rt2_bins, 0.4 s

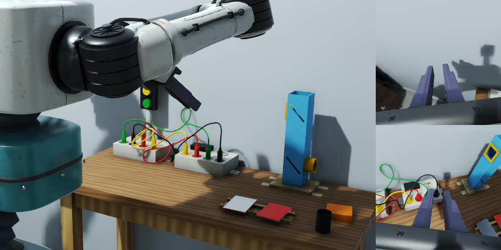R 516 -145 201, 69 -34 -64, -44 -90 0, 20. L 587 317 327, 71 29 -65, 37 -93 -1, 20. Base. Camera -644 -724 493, 86 44 -26, 46 -89 2

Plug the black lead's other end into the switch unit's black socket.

1 128 128 128 128 128 128 216 128 128 128 128 128 128 216 128 128 128
